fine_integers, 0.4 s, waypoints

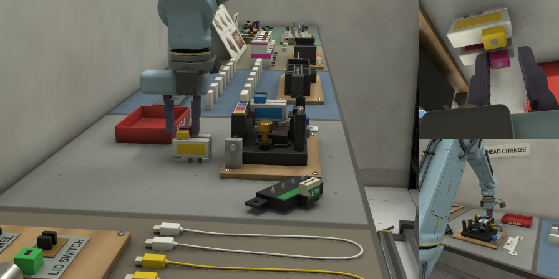R 565 38 900, 0 0 -100, 100 0 0, 29. Base. Camera 406 961 1141, 13 -95 -27, -99 -14 -1
56457,3771,90044,22218,22179,-14,2872,0,0,0

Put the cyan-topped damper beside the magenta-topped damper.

55133,3523,93420,22206,22175,-7,2872,-1,-15,0
